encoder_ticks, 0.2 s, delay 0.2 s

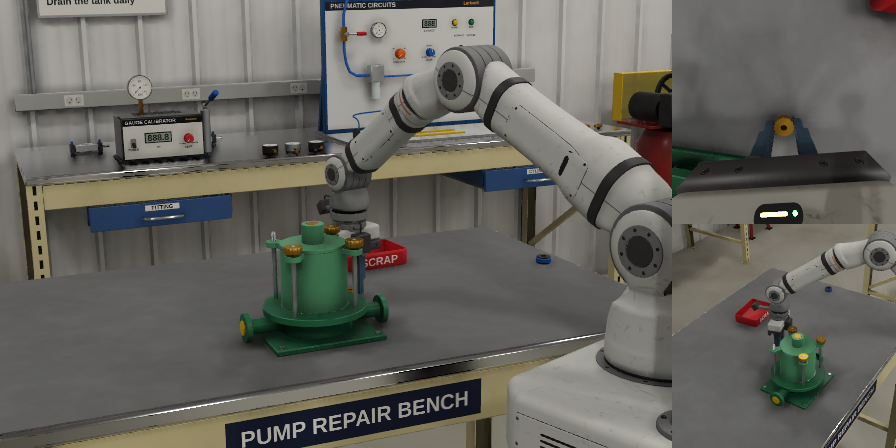R joints 4 56 69 0 54 -1, 735 -50 17, 0 0 -100, -6 -100 0, 28. Torso joints 569. Camera -557 1069 544, 74 -63 -23, -65 -76 -2
2095,2689,2837,2046,2664,2039,28,569

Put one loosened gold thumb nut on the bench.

2095,2689,2840,2046,2662,2039,45,569
